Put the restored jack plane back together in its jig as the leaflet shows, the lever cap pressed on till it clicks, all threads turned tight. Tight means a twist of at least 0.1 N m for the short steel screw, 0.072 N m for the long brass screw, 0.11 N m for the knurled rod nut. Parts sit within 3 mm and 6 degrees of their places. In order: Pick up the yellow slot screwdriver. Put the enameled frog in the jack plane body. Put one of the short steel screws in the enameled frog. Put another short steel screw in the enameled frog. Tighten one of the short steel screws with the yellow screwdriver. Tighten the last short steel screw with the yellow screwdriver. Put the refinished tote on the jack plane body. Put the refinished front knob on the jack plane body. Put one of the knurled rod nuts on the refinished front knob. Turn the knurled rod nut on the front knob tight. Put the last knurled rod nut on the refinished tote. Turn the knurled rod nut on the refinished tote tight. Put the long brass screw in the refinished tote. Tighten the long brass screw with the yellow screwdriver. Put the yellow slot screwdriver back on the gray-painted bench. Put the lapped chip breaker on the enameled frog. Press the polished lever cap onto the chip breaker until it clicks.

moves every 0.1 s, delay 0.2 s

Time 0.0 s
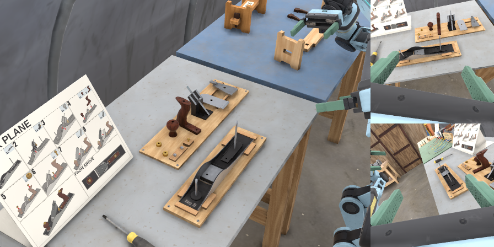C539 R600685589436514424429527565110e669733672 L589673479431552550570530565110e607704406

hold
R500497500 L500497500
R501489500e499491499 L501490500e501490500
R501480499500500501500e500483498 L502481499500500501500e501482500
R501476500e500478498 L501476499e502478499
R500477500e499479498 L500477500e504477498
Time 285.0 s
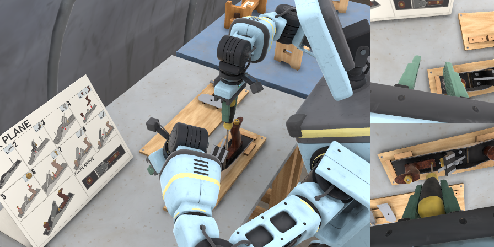C539 R531711513499600500440500420029e578669574 L481715466464581546578499562041e512681366

R500501500500552500500
R500501500500552500500 L500500500
R500501500500551500500
R500501500500552500500e503489498
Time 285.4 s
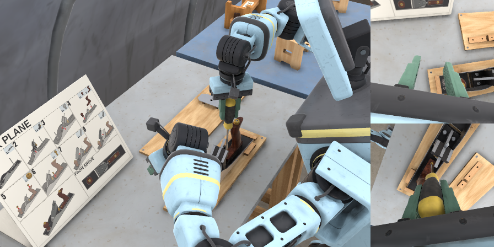C539 R531711513500600501401500487029e579665574 L481715466464581546578499562041e512681366

R500501500500552500500
R500501500501551500500
R500501500501552500500
R500501500501552500500e504487497
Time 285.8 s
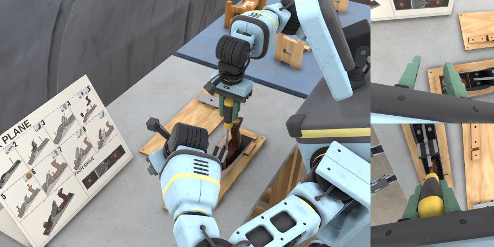C539 R531711513501600500421500562029e580660573 L481715466464581546578499562041e512681366

R500501500501552500500
R500500500501548500500
R500498500501528500500
R500495501500503500500
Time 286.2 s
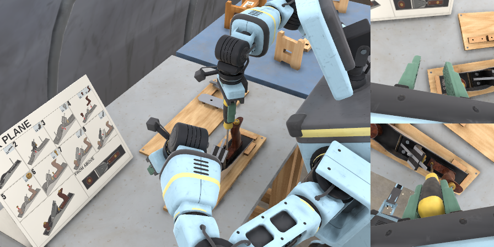C539 R531711513501600500488500599029e581655572 L481715466464581546578499562041e512681366

R500495501500474500500
R500497500500452500500e497507501
R500500500500443500500
R499500500499442501500
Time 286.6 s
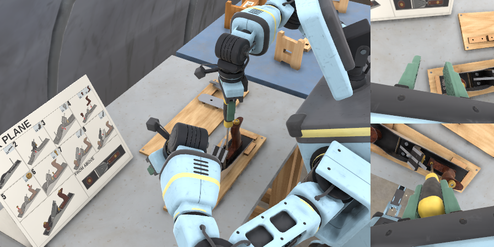C539 R531710513501600500476500597029e582654572 L481715466464581546578499562041e512681366

R499500500499441500500
R500500500500441500500
R500500500500441500500e497509501
R500500500500441500500
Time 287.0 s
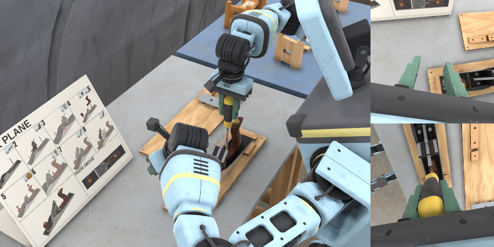C539 R531710513500600501410500543029e580660573 L481715466464581546578499562041e512681366

R500500499499442500500
R500500499499441500500
R500500500500441500500e498508501
R500500500500441500500
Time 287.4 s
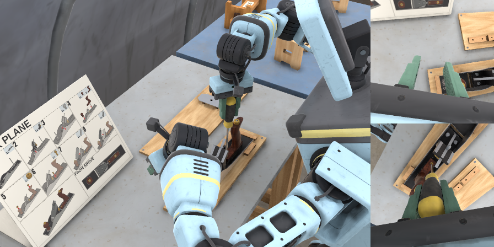C539 R531710513499600500410499456029e578665574 L481714466464581546578499562041e512681366

R500499499500442500500
R500500500500445500500
R500501500500466500500
R500502500500488500500
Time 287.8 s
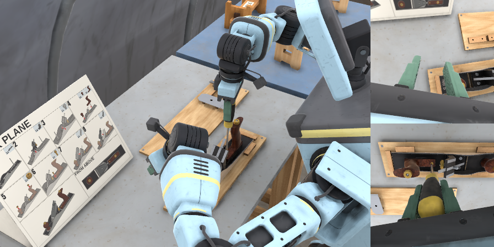C539 R531710513499600499478499402029e577670574 L481715466464581546578499562041e512681366

R500503500
R500504500
hold
hold
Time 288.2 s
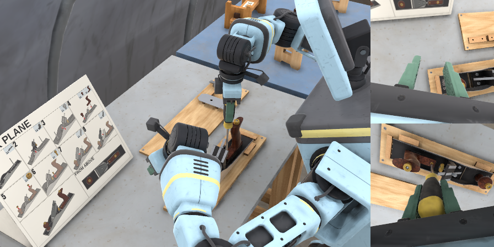C539 R531711513499600499498499400029e577672574 L481715466464581546578499562041e512681366

R500501500500522500500
R500501500500544500500e502491500
R500501500500551500500
R500501500500552500500
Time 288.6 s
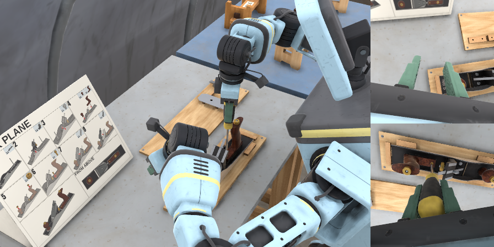C539 R531711513499600499475499403029e577672575 L481715466464581546578499562041e512681366

R500501500500552500500
R500501501500552500500
R500501501500552500500e503489499
R500501500500552500500
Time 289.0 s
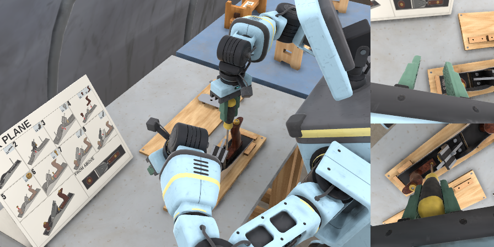C539 R531711513499600500414500450029e578668574 L481715466464581546578499562041e512681366

R500501500501553500500
R500501500501552500500
R500501500500551500500
R500501500501552500500e503488497
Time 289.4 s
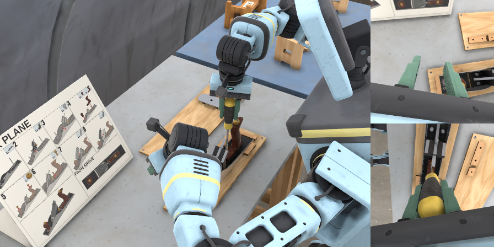C539 R531711513500600501404500527029e579663574 L481715466464581546578499562041e512681366

R500501500501552500500
R500501500501552500500
R500501501501551500500
R500500501500547500500e505486497
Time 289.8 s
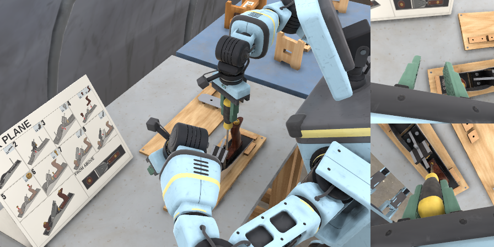C539 R531711513501600500452500588029e580659573 L481715466464581546578499562041e512681366

R500498501500528500500
R500495500501504500500
R500495500501474500500
R500497500500452500500
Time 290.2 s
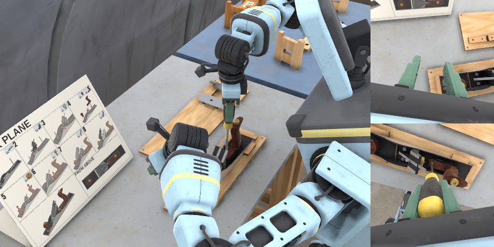C539 R531711513501600499502501600029e582654572 L481715466464581546578499562041e512681366

R500500500500443500500
R500500500500441500500
R500500500499441500500e498511504
R500500500499441500500
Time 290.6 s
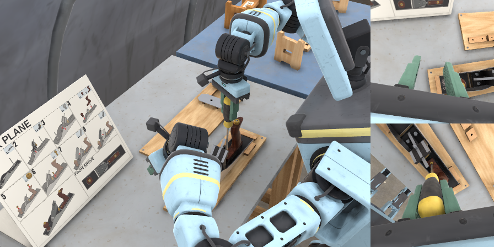C539 R531710513501600501437500578029e580658573 L481715466464581546578499562041e512681366

R500500500500441500500
R499500499500441500500
R499500499499441500500e497510501
R500500500499441500500
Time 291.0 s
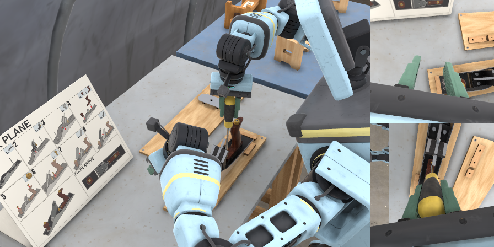C539 R531710513500600501400500499029e579663574 L481715466464581546578499562041e512681366

R500500500500441500500
R500500500500441500500
R500500500500441500500
R500500500500446500500e499506501
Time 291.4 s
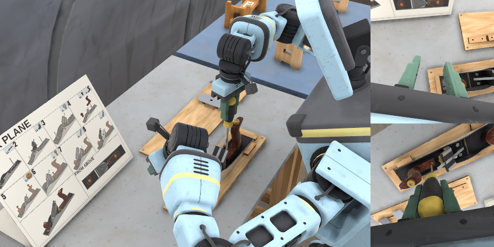C539 R531710513499600500438499421029e578668574 L481715466464581546578499562041e512681366

R500501499500466500500
R500501499500488500500e502494501
R500502500
R500504501500500500500e502494501
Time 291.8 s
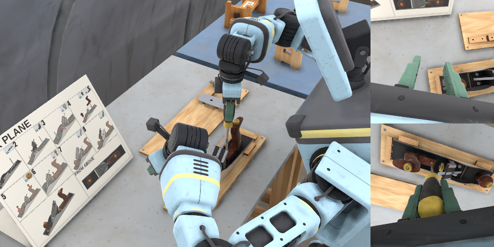C539 R531710513499600499497499400029e577672574 L481715466464581546578499562041e512681366

Re502496500
R500501500
hold
hold
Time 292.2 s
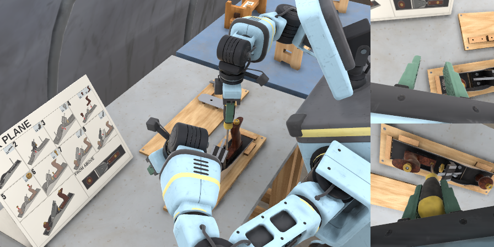C539 R531711513499600499498499400029e578669575 L481715466464581546578499562041e512681366

R500501500500522500500
R500501500500544500500
R500501500500552500500e503489499
R500501501500552500500
